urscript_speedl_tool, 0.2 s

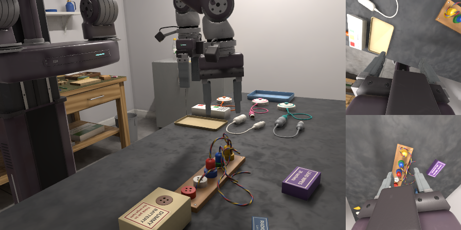R 105 187 649, 3 100 -2, 99 -3 -15, 56. L 45 158 868, 0 100 0, -38 0 -92, 94. Camera 341, -2 29 96, 100 6 0

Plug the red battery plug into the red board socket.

speedl(in_tool([-0.104, -0.041, 0.000, 0.06, 0.02, 1.84]), a=5) # right
rq_move(104) # right
speedl(in_tool([0.000, 0.000, 0.000, 0.00, 0.00, 0.00]), a=5) # left
rq_move(0) # left
